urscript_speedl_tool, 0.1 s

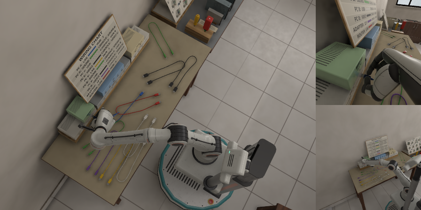R -268 1900 575, -41 88 24, 51 0 86, 1, tips 26 49 155, 27 78 156, 9 64 89, -14 61 79, -31 59 72. Base. Camera 1973, 5 94 33, 100 -6 0

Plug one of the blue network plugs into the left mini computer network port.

speedl(in_tool([0.004, 0.002, 0.004, 0.00, 0.00, 0.00]), a=5)
rq_move(255)
set_thumb([0.000, 0.000, 0.000])
set_index([0.000, 0.000, 0.000])
set_middle([0.000, 0.000, 0.000])
set_ring([0.000, 0.000, 0.000])
set_little([0.000, 0.000, 0.000])
set_base([0.000, 0.000, 0.00])
